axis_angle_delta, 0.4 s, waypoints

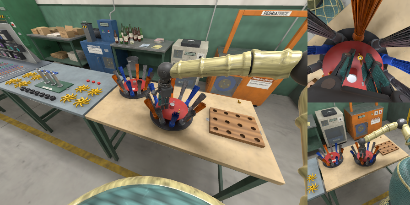R 654 113 137, 0 0 -100, 84 55 0, 30. Base. Camera 131 24 627, 72 21 -67, 28 -96 0

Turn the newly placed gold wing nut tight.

position: 0.4 0.2 -1.9; rotation: 0.00 0.00 1.00 13.5
